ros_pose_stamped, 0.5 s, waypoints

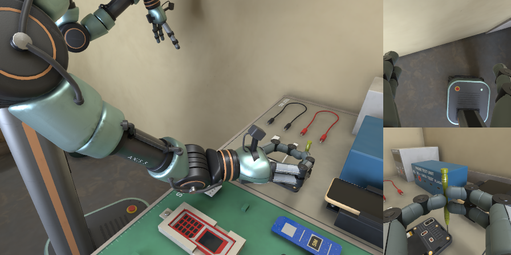R 337 -517 89, 92 -39 -2, -39 -92 1, 0, tips 0 -10 130, 12 6 131, -12 7 131. L 439 242 161, 37 0 -93, 0 -100 0, 126, tips 0 75 145, 12 -74 147, -12 -74 147. Base. Camera -73 -733 398, 47 72 -51, 84 -54 0
right_pose: {position: {x: 0.3369, y: -0.5172, z: 0.0888}, orientation: {x: 0.701, y: -0.138, z: 0.685, w: 0.142}}
right_gripper: {position: 0.0000}
right_thumb: {thumb_x: 0.0000, thumb_y: -0.0098, thumb_z: 0.1303}
right_index: {index_x: 0.0115, index_y: 0.0064, index_z: 0.1313}
right_middle: {middle_x: -0.0115, middle_y: 0.0069, middle_z: 0.1315}
left_pose: {position: {x: 0.4391, y: 0.2416, z: 0.1611}, orientation: {x: -0.982, y: 0.000, z: -0.189, w: 0.002}}
left_gripper: {position: 0.1261}
left_thumb: {thumb_x: 0.0000, thumb_y: 0.0751, thumb_z: 0.1454}
left_index: {index_x: 0.0115, index_y: -0.0741, index_z: 0.1465}
left_middle: {middle_x: -0.0115, middle_y: -0.0741, middle_z: 0.1465}
base: {forward: 0.0000, left: 0.0000, turn_left: 0.000}

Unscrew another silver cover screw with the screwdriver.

right_pose: {position: {x: 0.3332, y: -0.5210, z: 0.0879}, orientation: {x: 0.573, y: -0.430, z: 0.554, w: 0.424}}
right_thumb: {thumb_x: 0.0000, thumb_y: 0.0064, thumb_z: 0.1210}
right_index: {index_x: 0.0115, index_y: -0.0115, index_z: 0.1163}
right_middle: {middle_x: -0.0115, middle_y: -0.0121, middle_z: 0.1153}
left_pose: {position: {x: 0.4396, y: 0.2422, z: 0.1606}, orientation: {x: -0.982, y: 0.000, z: -0.189, w: 0.002}}
